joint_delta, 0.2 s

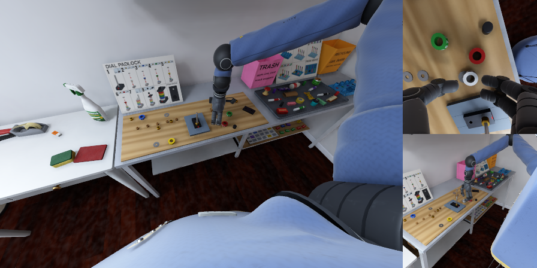R joints 113 41 -124 121 -65 -1 6, 670 -229 54, 10 -2 -100, -94 33 -10, 42, tips 0 -33 159, 15 31 160, -15 31 160. Torso joints 629. Base. Camera 129 -21 637, 60 -13 -79, -21 -98 0

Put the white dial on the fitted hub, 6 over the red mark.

R491499498498505490472501t500500500i500500500m500500500 B500500500
